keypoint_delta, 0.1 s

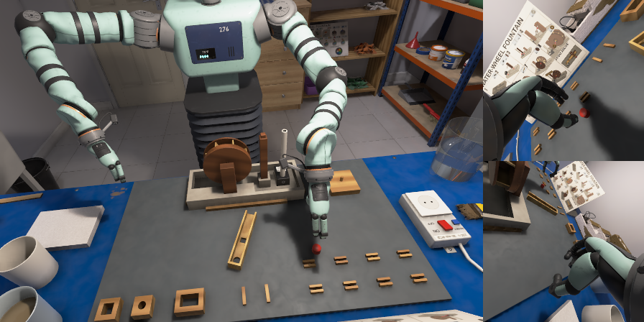R -382 500 529, 0 100 0, 63 0 -78, 21, tips 13 16 91, 14 62 91, 5 37 62. L 140 547 375, 5 100 -4, 0 4 100, 33, tips 13 -16 104, 18 -62 105, 3 -63 105. Base. Camera 650, -5 66 75, 100 7 0

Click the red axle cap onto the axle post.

R500500500497500504503500497t500500500m500500500 L515540482486499504493503513t500500500i500500500m500500500
